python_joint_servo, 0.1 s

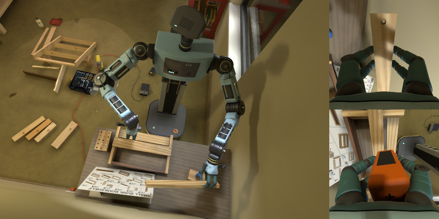R joints 55 48 -58 104 -111 100 49, 467 -225 293, -2 -1 -100, -100 3 2, 35, tips 19 -21 128, 19 30 131, -19 0 122, -19 -12 127. L joints 44 33 -39 83 26 -54 -132, 706 234 330, 79 -6 -61, 60 28 75, 30, tips 19 22 130, 19 -25 130, -19 -25 131, -19 22 130. Torso joints 891. Base. Camera 795 -77 1441, -41 2 -91, -13 99 8
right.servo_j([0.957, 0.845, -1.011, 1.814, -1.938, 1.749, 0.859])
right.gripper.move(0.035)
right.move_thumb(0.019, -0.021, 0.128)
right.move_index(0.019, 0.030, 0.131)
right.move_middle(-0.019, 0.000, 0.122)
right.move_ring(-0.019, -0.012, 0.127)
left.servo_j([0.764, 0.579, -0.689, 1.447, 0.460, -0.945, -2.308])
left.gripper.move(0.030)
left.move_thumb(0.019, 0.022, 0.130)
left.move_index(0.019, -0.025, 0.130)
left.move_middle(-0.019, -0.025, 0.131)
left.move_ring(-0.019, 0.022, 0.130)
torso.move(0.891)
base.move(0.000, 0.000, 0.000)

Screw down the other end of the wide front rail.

right.servo_j([1.010, 0.645, -1.062, 1.748, -1.984, 1.793, 0.977])
right.gripper.move(0.019)
right.move_thumb(0.018, 0.016, 0.106)
right.move_index(0.019, -0.030, 0.084)
right.move_middle(-0.019, -0.027, 0.097)
right.move_ring(-0.019, 0.029, 0.089)
left.servo_j([0.761, 0.582, -0.686, 1.451, 0.465, -0.941, -2.307])
left.gripper.move(0.016)
left.move_thumb(0.019, -0.017, 0.108)
left.move_index(0.019, 0.031, 0.079)
left.move_middle(-0.019, 0.030, 0.077)
left.move_ring(-0.019, -0.031, 0.083)
